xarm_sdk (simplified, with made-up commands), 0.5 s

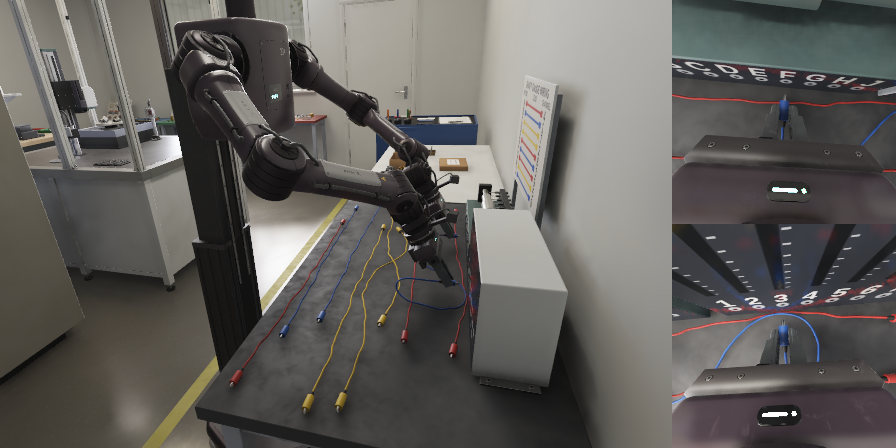R 581 -119 52, 50 0 -87, 0 -100 0, 13. L 582 161 50, 50 1 -87, 1 -100 0, 13. Base. Camera 574 -964 551, -28 88 -39, 96 28 -5
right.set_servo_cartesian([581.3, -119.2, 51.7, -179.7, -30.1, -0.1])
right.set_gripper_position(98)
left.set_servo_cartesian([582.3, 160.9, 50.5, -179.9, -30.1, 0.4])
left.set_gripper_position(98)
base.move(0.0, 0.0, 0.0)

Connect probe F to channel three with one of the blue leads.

right.set_servo_cartesian([584.5, -120.2, 49.3, -179.6, -30.1, -0.3])
right.set_gripper_position(1)
left.set_servo_cartesian([584.7, 160.9, 49.7, -179.9, -30.1, 0.2])
left.set_gripper_position(0)
base.move(0.1, 0.0, 0.0)
